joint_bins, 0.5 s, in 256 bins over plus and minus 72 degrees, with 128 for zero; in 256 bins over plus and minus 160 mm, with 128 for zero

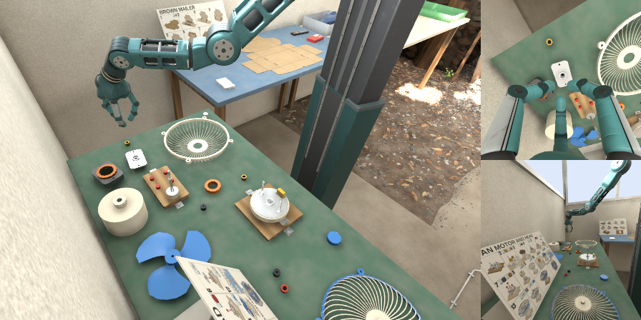R joints 17 37 54 -18 -55 -153, 606 -193 950, -2 0 -100, -77 64 1, 25, tips 0 -20 152, 18 10 152, -18 10 152. Torso joints 827. Base. Camera 542 613 1479, -30 -66 -69, -93 37 5

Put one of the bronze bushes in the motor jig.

128 127 130 128 127 128 43 128 128 128 128 128 128 128 128 128 128 170 125 114
